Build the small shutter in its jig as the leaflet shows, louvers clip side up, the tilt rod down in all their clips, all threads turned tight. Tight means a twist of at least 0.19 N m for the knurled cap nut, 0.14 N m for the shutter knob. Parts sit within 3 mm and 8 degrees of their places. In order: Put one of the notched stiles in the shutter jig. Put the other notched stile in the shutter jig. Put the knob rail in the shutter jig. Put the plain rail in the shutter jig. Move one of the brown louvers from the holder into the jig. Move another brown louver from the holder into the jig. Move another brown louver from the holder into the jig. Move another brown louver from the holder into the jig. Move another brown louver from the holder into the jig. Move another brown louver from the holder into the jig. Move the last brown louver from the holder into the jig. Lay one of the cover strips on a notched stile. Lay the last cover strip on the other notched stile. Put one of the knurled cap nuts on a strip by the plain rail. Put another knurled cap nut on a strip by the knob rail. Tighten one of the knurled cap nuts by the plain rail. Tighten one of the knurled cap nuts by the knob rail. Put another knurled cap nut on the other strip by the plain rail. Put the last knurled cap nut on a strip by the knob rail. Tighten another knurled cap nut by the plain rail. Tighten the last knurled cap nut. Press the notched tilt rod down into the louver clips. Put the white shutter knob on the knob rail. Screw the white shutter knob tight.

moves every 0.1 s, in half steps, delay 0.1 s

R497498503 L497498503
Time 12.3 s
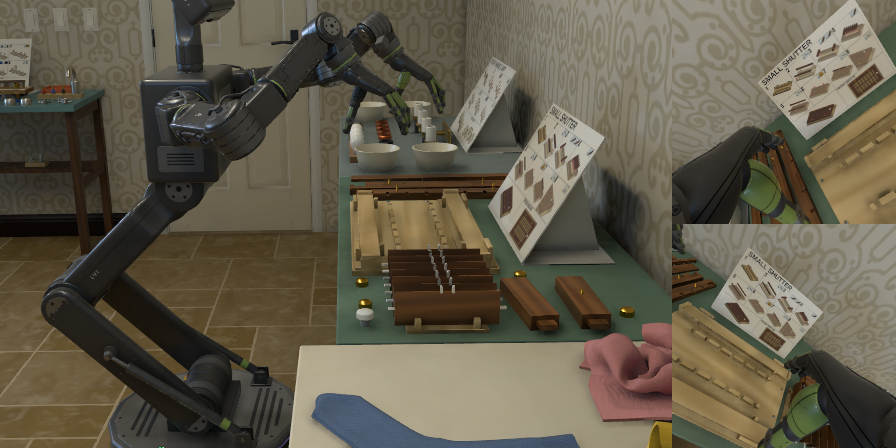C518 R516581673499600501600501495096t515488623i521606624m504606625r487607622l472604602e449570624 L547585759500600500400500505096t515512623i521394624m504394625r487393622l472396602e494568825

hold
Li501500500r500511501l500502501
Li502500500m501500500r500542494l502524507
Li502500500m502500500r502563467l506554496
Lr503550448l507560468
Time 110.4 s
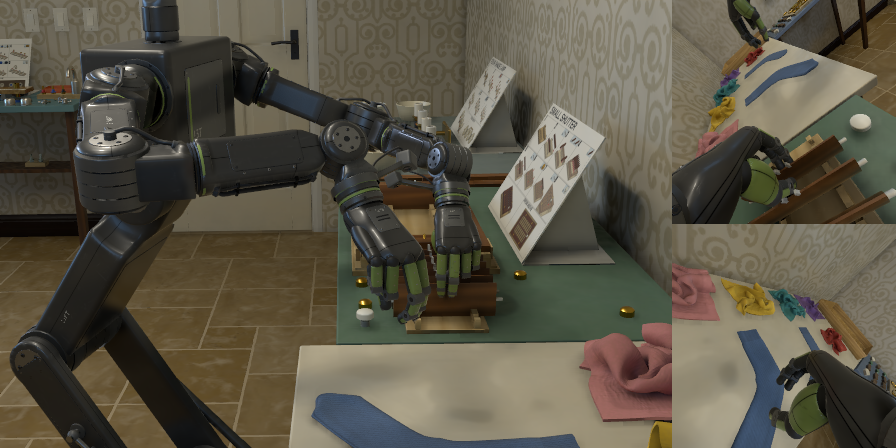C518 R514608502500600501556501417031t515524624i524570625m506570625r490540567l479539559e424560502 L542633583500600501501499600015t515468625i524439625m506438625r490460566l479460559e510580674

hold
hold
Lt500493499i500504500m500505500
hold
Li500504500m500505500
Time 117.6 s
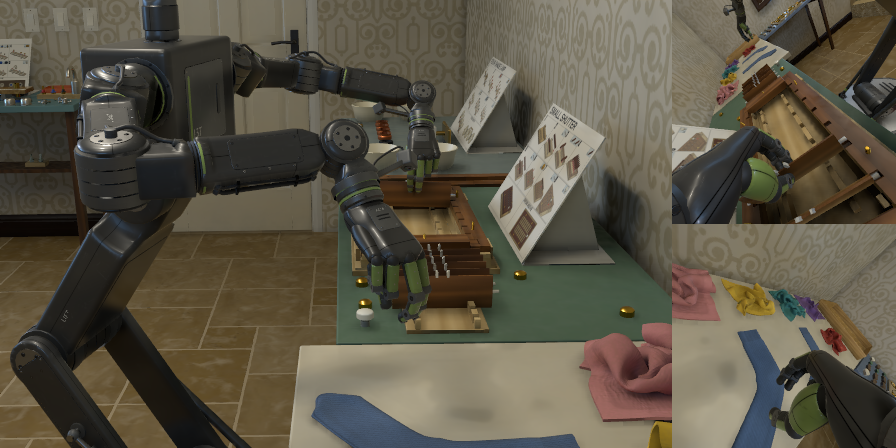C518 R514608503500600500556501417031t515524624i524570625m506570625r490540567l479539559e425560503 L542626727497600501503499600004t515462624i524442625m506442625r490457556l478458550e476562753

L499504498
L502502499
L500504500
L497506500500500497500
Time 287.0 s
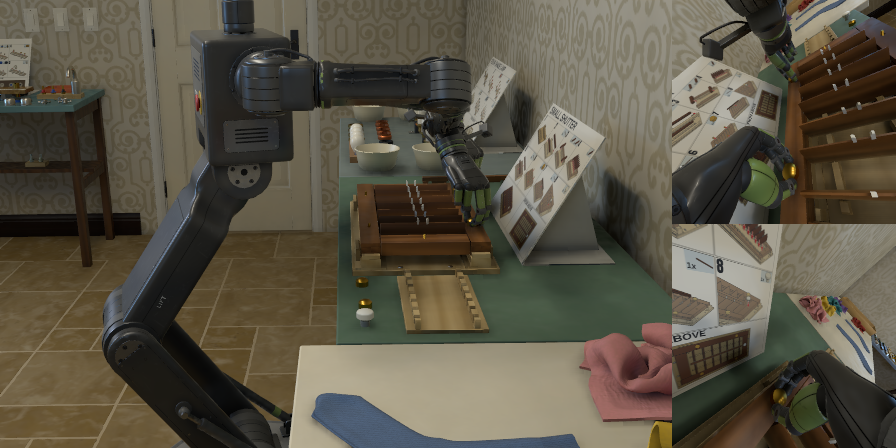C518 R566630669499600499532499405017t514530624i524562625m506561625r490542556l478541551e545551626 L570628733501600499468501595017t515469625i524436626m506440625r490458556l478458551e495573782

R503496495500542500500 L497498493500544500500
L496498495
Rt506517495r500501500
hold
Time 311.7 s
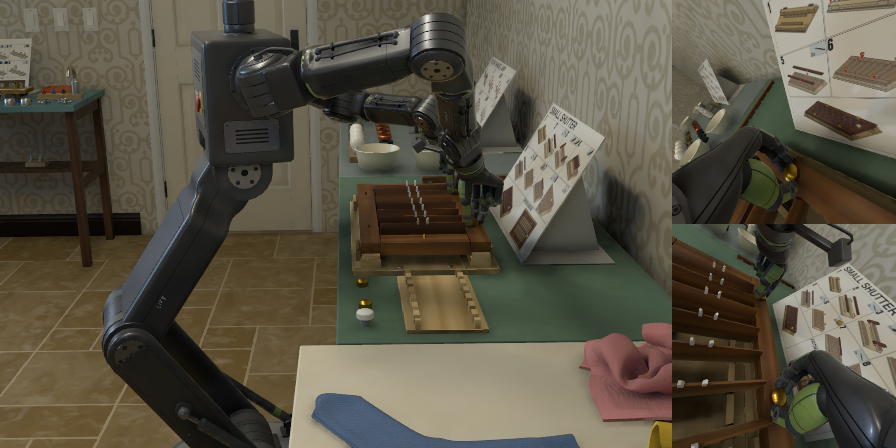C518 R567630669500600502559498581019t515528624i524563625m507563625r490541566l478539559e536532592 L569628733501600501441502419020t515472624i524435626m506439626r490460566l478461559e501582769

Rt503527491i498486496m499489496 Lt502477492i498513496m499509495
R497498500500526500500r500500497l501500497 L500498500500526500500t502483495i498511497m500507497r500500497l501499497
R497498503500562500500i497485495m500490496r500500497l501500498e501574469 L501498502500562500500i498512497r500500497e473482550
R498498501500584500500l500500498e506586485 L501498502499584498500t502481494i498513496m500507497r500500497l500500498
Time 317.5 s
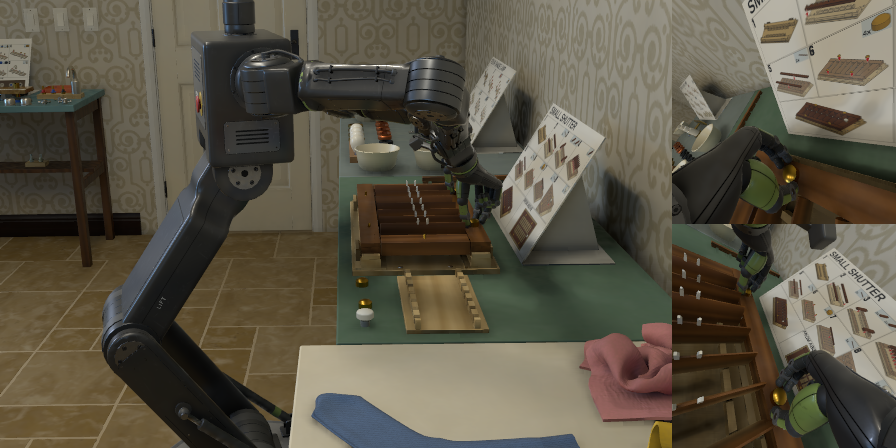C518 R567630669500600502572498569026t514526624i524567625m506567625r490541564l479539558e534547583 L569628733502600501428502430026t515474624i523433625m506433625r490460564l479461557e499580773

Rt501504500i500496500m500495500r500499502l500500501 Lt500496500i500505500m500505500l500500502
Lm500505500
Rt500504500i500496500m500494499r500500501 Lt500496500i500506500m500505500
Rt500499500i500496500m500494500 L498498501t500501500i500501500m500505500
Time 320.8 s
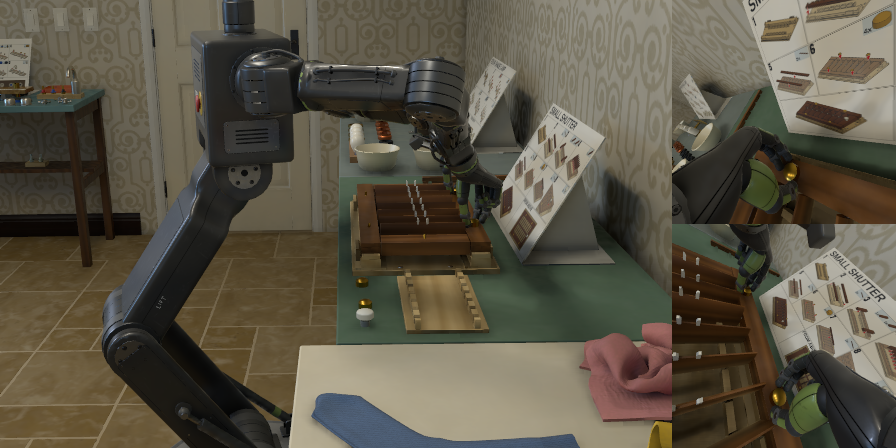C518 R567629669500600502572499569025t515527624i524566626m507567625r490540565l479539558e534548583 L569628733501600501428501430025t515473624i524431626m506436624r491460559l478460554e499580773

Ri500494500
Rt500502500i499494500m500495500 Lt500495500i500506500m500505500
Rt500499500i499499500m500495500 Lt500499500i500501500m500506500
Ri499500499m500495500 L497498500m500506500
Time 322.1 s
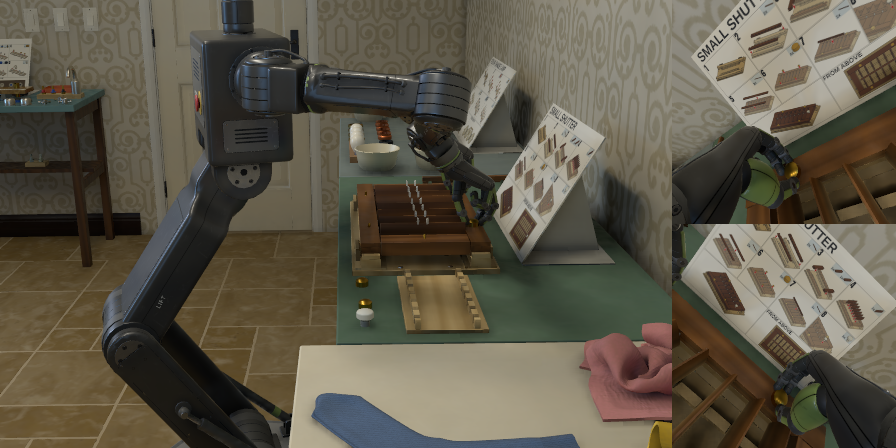C518 R567630670500600501600500497013t506532623i525558625m506563626r490540559l479540554e540555597 L569629734501600501400501504014t521469624i523435626m506446623r490460560l479460555e488574787

Rt516524492m500485493r500501498l500501498 L501494492499514498500t495473489m500501499r500499497l500499498
Rt517523492r500501498 Lm500499500l500499498
Rt518524492l500501499
Rt511515496i497493498m499490496 Lt501485495i499511497
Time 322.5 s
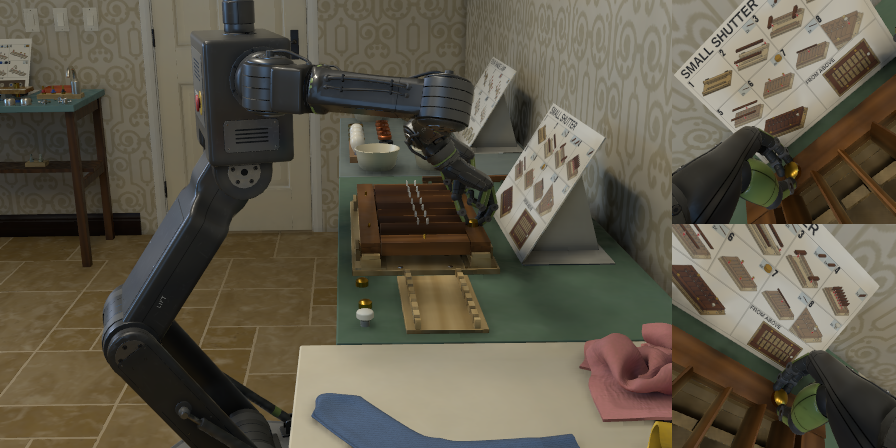C518 R567630670501600501599499490013t506532623i526559625m507563625r490541557l479541552e541556598 L569628735501600500400501510012t515468624i523436626m505447622r490459557l479459552e488574788

Rt501503500i499498500m499498500r500500501 Lt502498500i500502500m500501500r500500501l500500501
Rt499498500i500501500m499502500l500499501 Lt502502500i500498500m500499500
Rt500497500i500503500m500504500 Lt502504500i500496500m500496500
Rt502495499i500507499m500506499r500499502 Lt501504499i500495499m500490501r500501501l500501501
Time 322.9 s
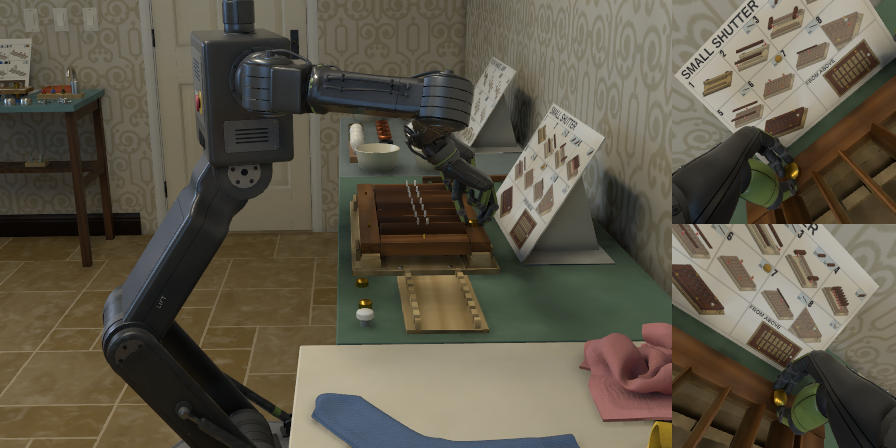C518 R567630669501600500599499489018t506530623i526561626m506565626r491541558l478540552e541556598 L570628734502600500401502510017t516472624i524434626m505447621r490459558l478459553e488574788

Rt506495500i499507499m500503499r500498503l500500503 Lt500504500i500498500m501486503r500500503l501502503
R499498498t507498501i498505500r500498503l500499503 Li500501500m501484504r500500504
Rt506500501i498501500m500499500r499501504 Lt499500500m501493502r500500503l501501503
R498494501r500501504l500500502 L498496501m500499501r500500502l500500502
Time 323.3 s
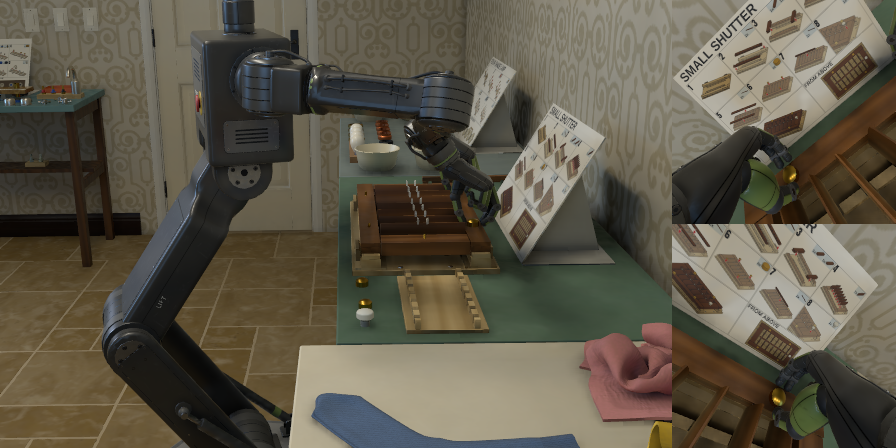C518 R567630669501600500599499489027t512526624i524568625m506568625r491539561l478540555e541556598 L570628733502600500401502510029t516475624i524432626m506432625r490459561l479461556e488574788

R498484501l501500502 L497486503500500500500r500500502l500500502
R498468501r500500502 L498468501
R499450498t501500500r500500502l500500502 L498450501r500500502l500500502
R499438498l500500502 L497440500r500500502e507468505
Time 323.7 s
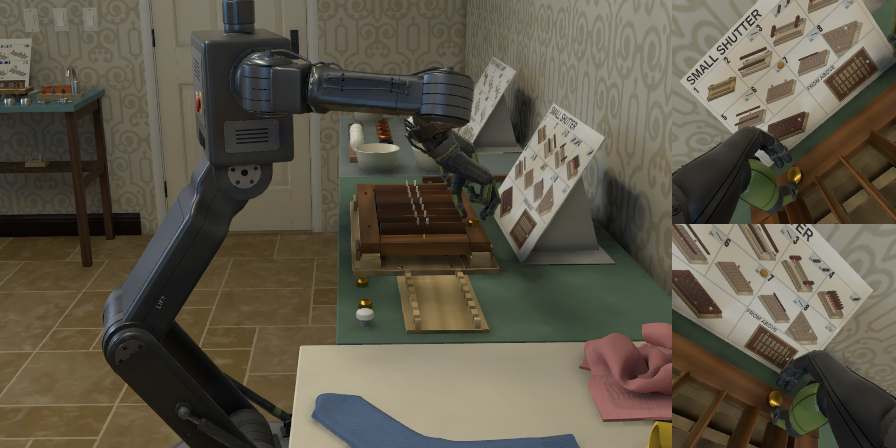C518 R567625669501600500599499489026t514527624i524567625m506568625r490540565l479539557e541554598 L570623733502600500401502510027t515474624i524433626m506432625r491460564l479461558e488573788

R497436500 L499438498
R497444500 L499446498500500503500
R499462498500500503500l500500501 L499462498501500504500
R499476498501500504500 L499476498
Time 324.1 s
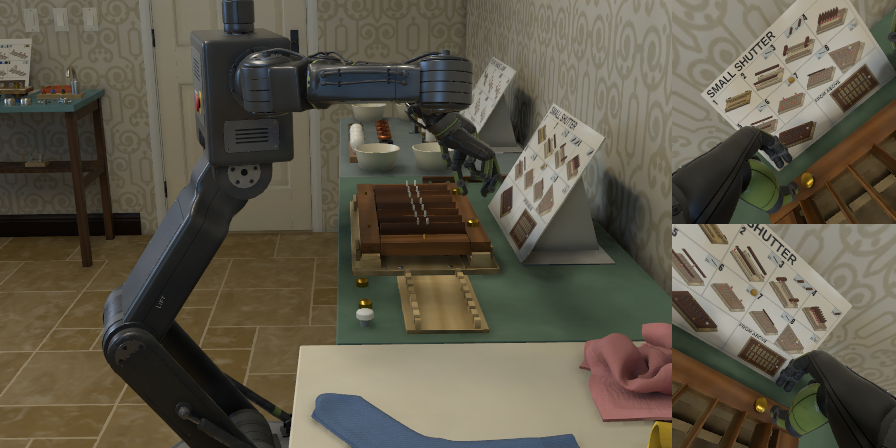C518 R567612669500600500599500490026t515527624i524567625m506568625r490540566l479539559e540546596 L570611733500600500401500510027t515474624i524433626m506433625r491460565l479461560e490566789

hold
hold
hold
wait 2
B499501496
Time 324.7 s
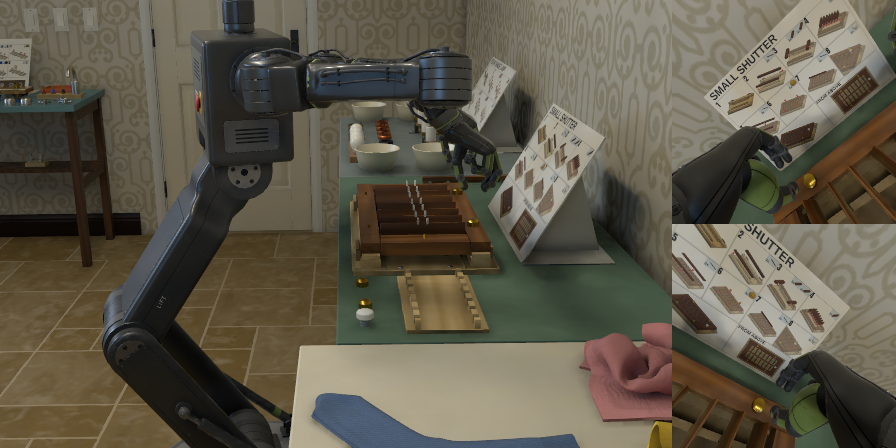C518 R567611669499600501599501489026t515527624i524567625m506568625r490540566l478539560e540546595 L570610733500600500401500510027t515474624i524433626m506433625r491460565l479461560e490565789

B497503486
R497496500 B495507474
B492510464
B490512454
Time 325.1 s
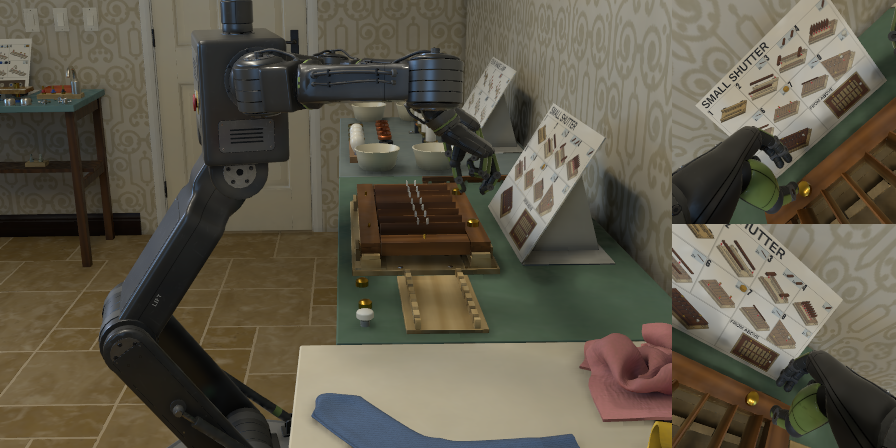C518 R564611662499600501598501482026t515527624i524567625m506568625r490540566l478539560e531546591 L571610726500600500401500517027t515474624i524433626m506433625r491460565l479461560e495565788

B488514444
B487516436
B486518432
B485519426
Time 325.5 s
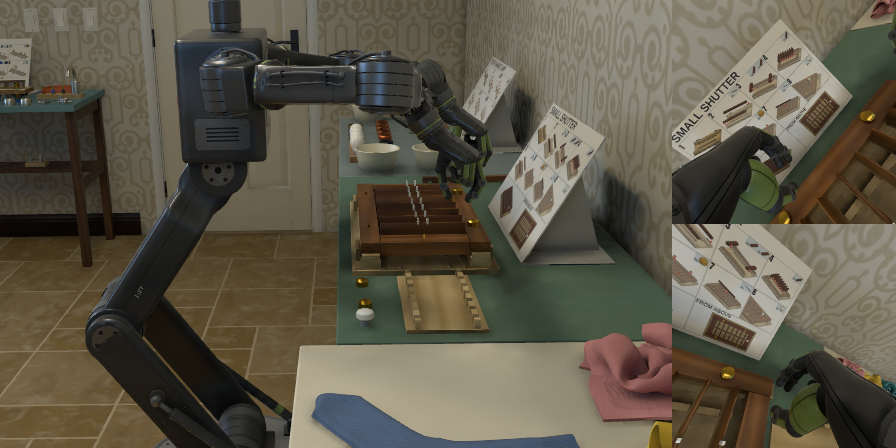C518 R554611648499600501594501467026t515527624i524567625m506568625r490540566l478539560e514546583 L572610710500600500406500533027t515474624i524433626m506433625r491460565l479461560e505565783

B485519424
B484520422
B484520424
B485519426
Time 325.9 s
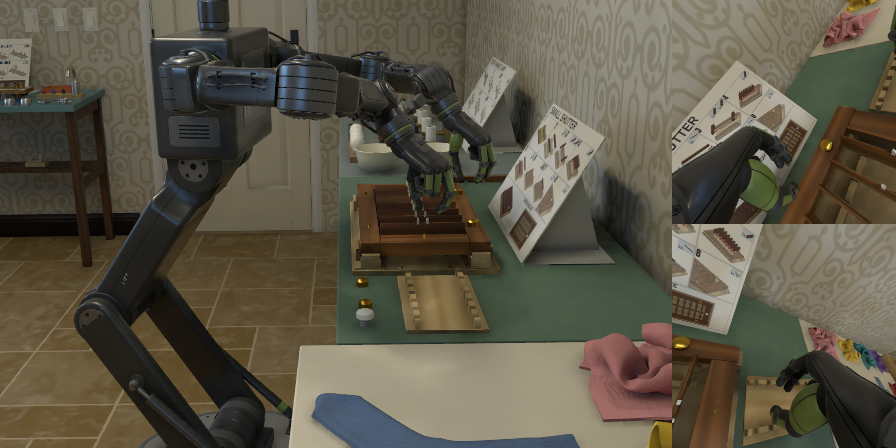C518 R534611628499600501582501443026t515527624i524567625m506568625r490540566l478539560e475546576 L567610683500600501417500556027t515474624i524433626m506433625r491460565l479461560e524565770

B486518431
B487517437
B489515444
B490512452
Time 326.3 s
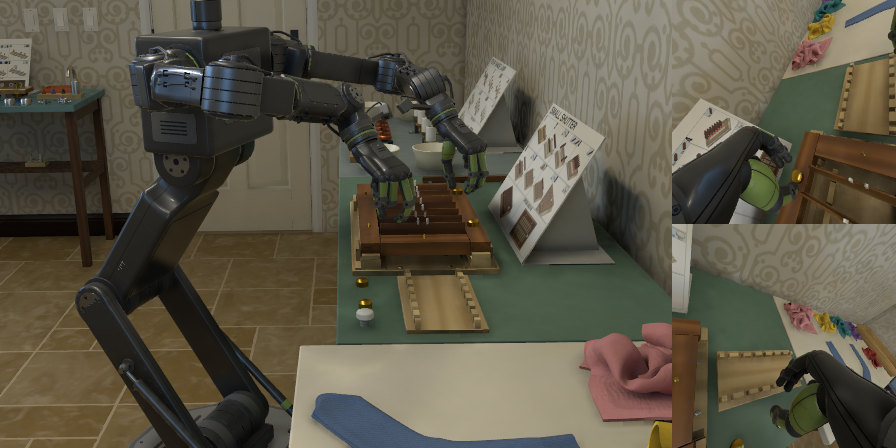C518 R517611617500600501570501428026t515527624i524567625m506568625r490540566l478539560e449546578 L560610665500600500430500571027t515474624i524433626m506433625r491460565l479461560e534565758

B492509462
B494507474
B497504485
hold
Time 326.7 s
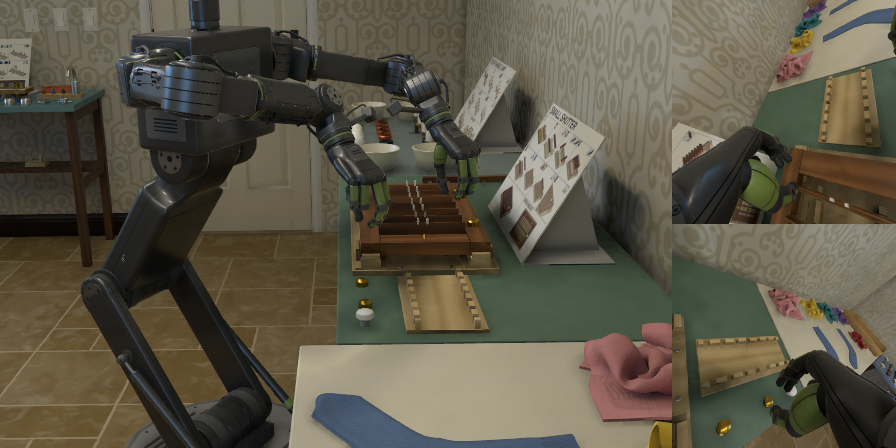C518 R508611613500600501563501422026t515527624i524567625m506568625r490540566l478539560e437546580 L555610657500600500436500577027t515474624i524433626m506433625r491460565l479461560e538565752

hold
hold
hold
hold
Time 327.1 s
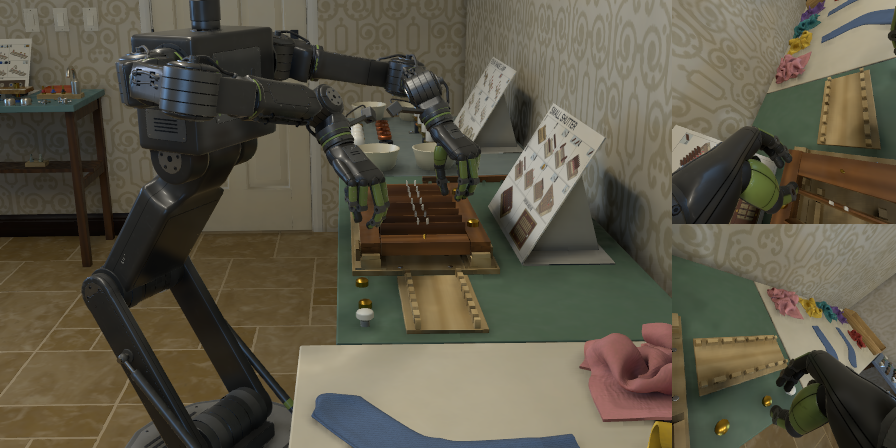C518 R508611613500600501563501422026t515527624i524567625m506568625r490540566l478539560e437546580 L555610657500600500436500577027t515474624i524433626m506433625r491460565l479461560e538565752

R497484503 Lt500502500i500497499m500497500
R498468501 L497498500
R500448500 L487498493
R499432496 L473498486500502500500i500499500
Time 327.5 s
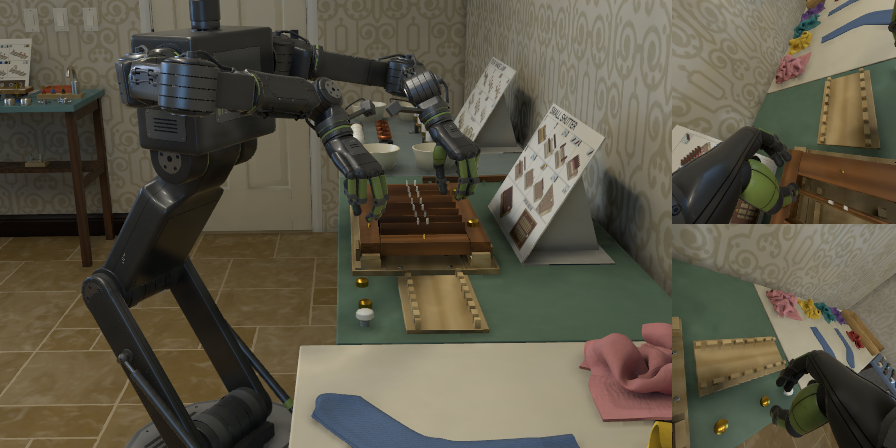C518 R508605613500600501563501422026t515527624i524567625m506568625r490540566l478539560e436543580 L554610656500600500436500577032t515476624i524430625m506430625r491460565l479461560e538565752

R496428473500504500500 L456498474500506500500
R496436447500510500500 L440498464499508498500
R497462423500514500500 L425498455499508498500
R497486407500516500500 L416498450500508500500
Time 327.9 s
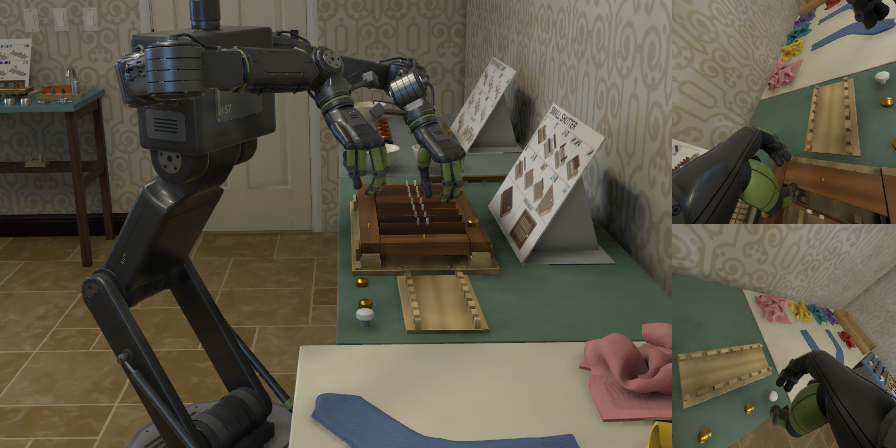C518 R508592605500600501559501419026t515527624i524567625m506568625r490540566l478539560e432538579 L544610650501600500440501580032t515476624i524430625m506430625r491460565l479461560e538566747

R496498403500516500500 L416498447500508500500e494504435
R496498403500516500500 L416498447499510498500e492500432
R498498404500518500500 L416500450499510498500
R497498407499518498500 L417506451497508500500
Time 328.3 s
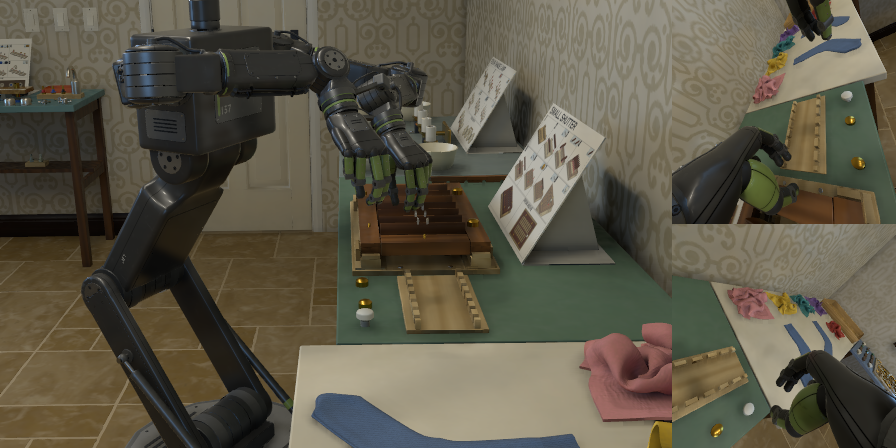C518 R508592580499600502547502412026t515527624i524567625m506568625r490540566l478539560e423539576 L524610636501600499446501584032t515476624i524430625m506430625r491460565l479461560e536568730

R497496407499516498500 L422522455498508501500
R497500407499516498500 L432542460500508500500
R500520418499514498500 L452566472
R499540432498512501500 L470582485497504500500e479542483
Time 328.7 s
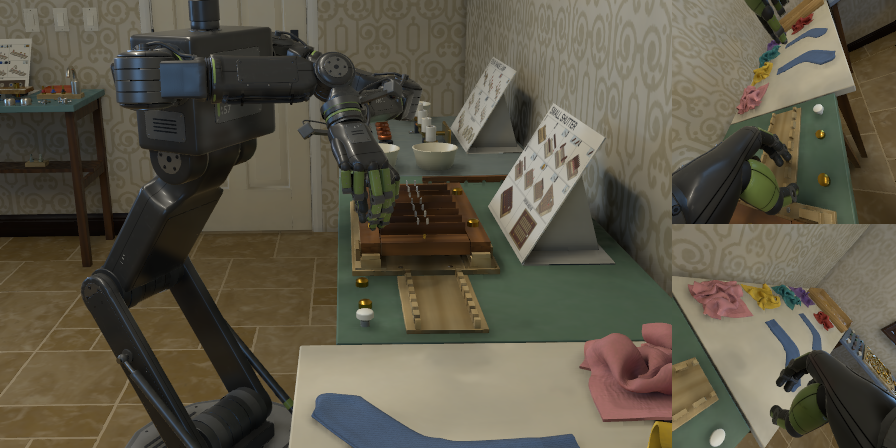C518 R508594559500600502536502407026t515527624i524567625m506568625r490540566l478539560e421541575 L509620627501600499450501587032t515476624i524430625m506430625r491460565l479461560e531575718

R500556462498508501500 L488582497
R500562490 L497572503
R500550503 L500550503500500500500
R498528504 L498528504
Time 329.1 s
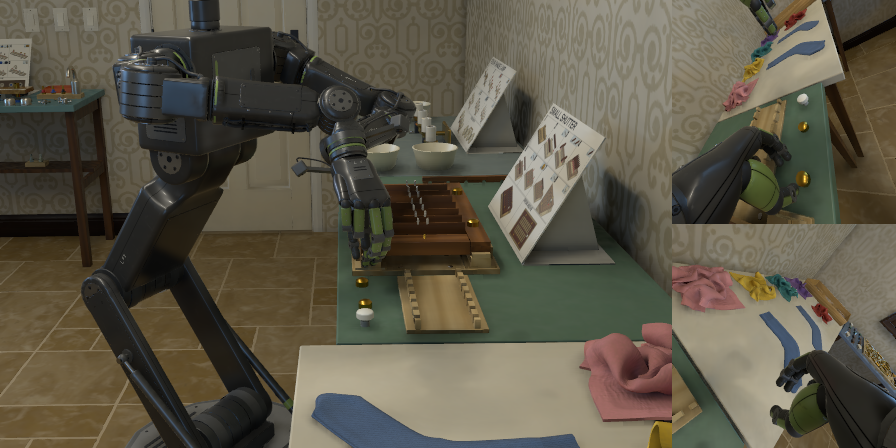C518 R508606554499600502533502406026t515527624i524567625m506568625r490540566l478539560e422546575 L508635626501600499452502587032t515476624i524430625m506430625r491460565l479461560e528581718

R498512504 L500512503
L500502503
hold
hold
L500498503
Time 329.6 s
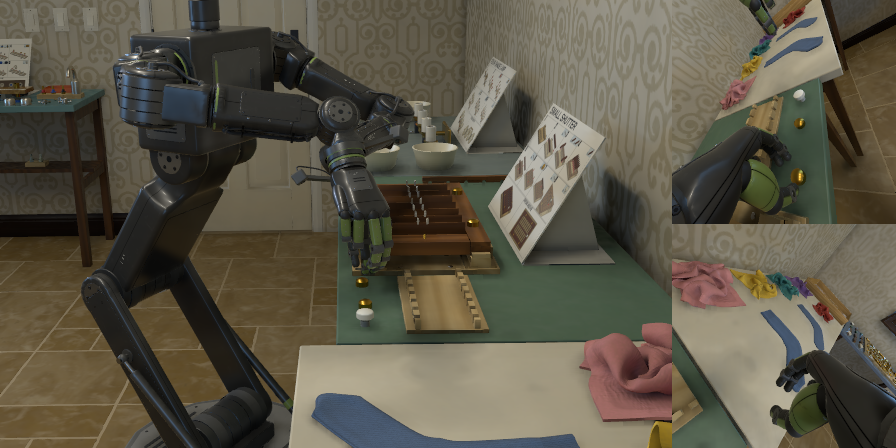C518 R508609554500600502533502406026t515527624i524567625m506568625r490540566l478539560e423547575 L508638626501600499452502588032t515476624i524430625m506430625r491460565l479461560e527584718

hold
hold
R500494503
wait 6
L500502503
L500506503500498500500
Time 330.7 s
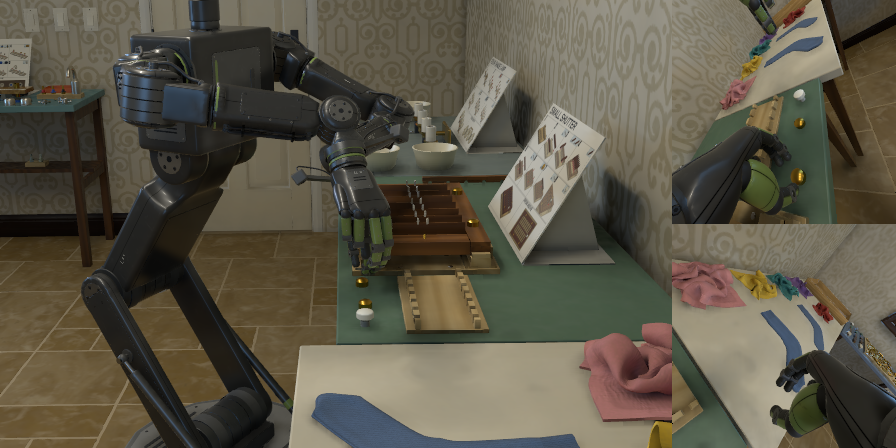C518 R508608554500600502533502406026t515527624i524567625m506568625r490540566l478539560e423547575 L508638626501600499452502588032t515476624i524430625m506430625r491460565l479461560e527584719

L500514503
R498498504 L500520503
L500522503
L500522503
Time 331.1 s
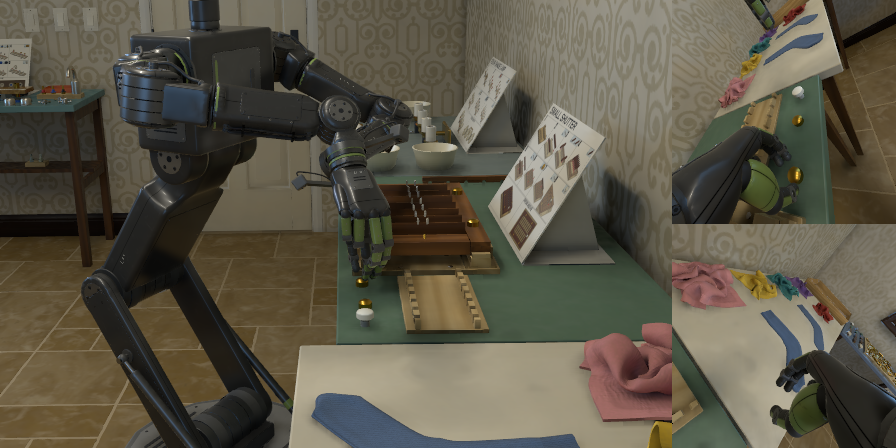C518 R508608554500600502533502406026t515527624i524567625m506568625r490540566l478539560e423547575 L508641626501600499451501587032t515476624i524430625m506430625r491460565l479461560e526586719

L497516503
L500510503
hold
L500500503
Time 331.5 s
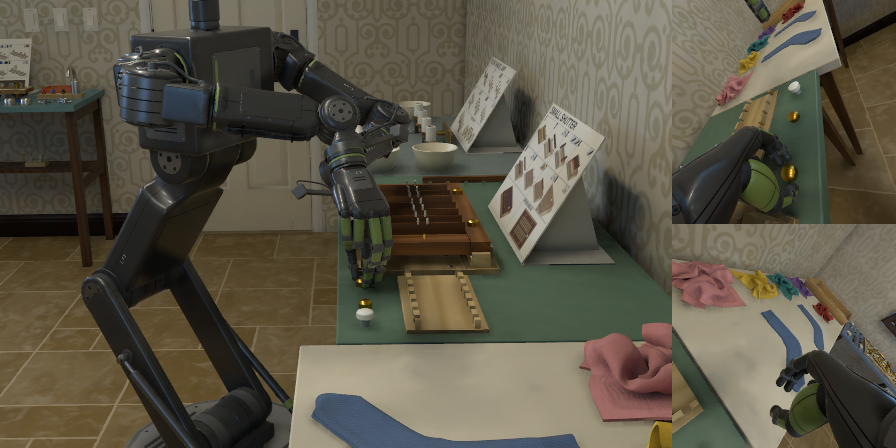C518 R508608554500600502533502406026t515527624i524567625m506568625r490540566l478539560e423547575 L508645626501600499451501587032t516476624i524430625m506430625r491460565l479461560e525587719

hold
Lt499501501
Lt499496501i500504501m500505500
hold
Lt500494500i500505500m500505500
Lt500492499i500507499m500505500
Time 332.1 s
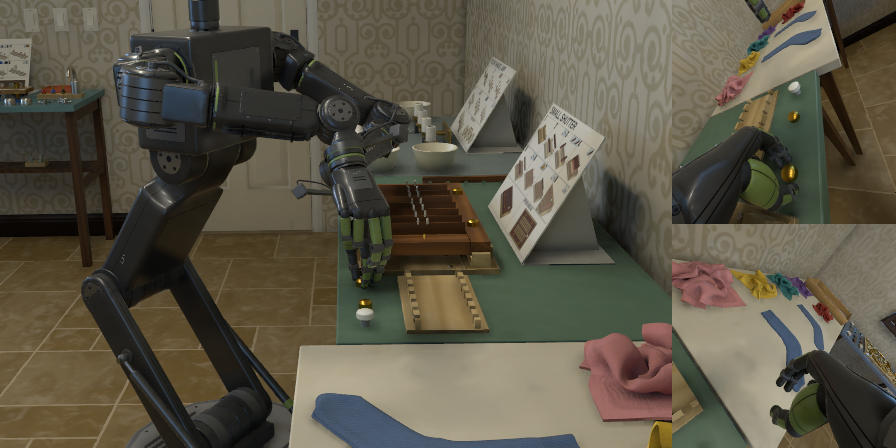C518 R508608554500600502533502406026t515527624i524567625m506568625r490540566l478539560e423547575 L508644626501600499451501587027t515475625i524433626m506434625r491460565l479461560e525587719

Lt500492499i500506500m500505500
Lt500493499i500505500m500505500
Lt500497499i500501499m500501499
Lt501490497i499503498m500503498r500500499l500499499
Lt501484495i499506498m500506497r500500497l501500497
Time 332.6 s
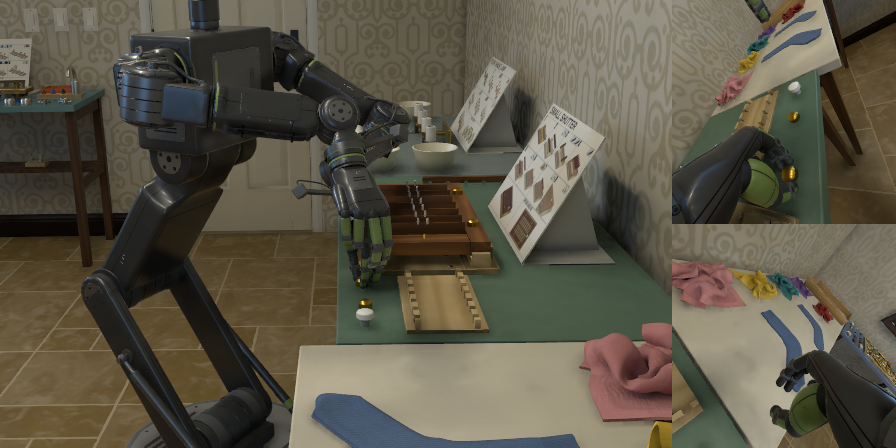C518 R508609554500600502533502406026t515527624i524567625m506568625r490540566l478539560e423547575 L508645626501600499451501587020t515473625i524438626m506438626r491460565l479461560e525587719

Lt502480494i499508498m500507497l501500497
L500498503t501482495i499509497m500507497r499500497l501499497e503494497
L500486503i498509497m500507497r499500497l501500497e506488498
L500468503l500500498e507482497
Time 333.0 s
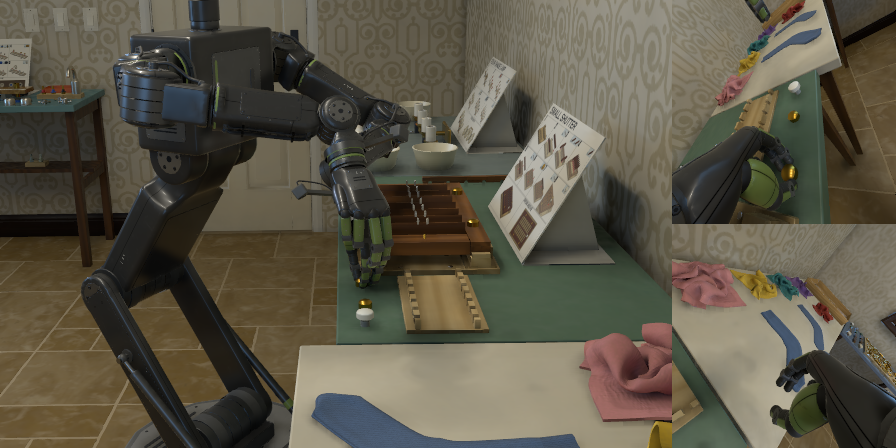C518 R508609554500600502533502406026t515527624i524567625m506568625r490540566l478539560e423547575 L508645626501600499451501587017t515470624i524437625m506438625r490460562l479461556e525587719

R500496503 L500442503r500499497l500500498
L500420503t502486496i499508498m500506498l500500498
L500402503500502500500t501488497i499507498m500505498r500499497l500499498
L499394508500504500500l500499498e522444498
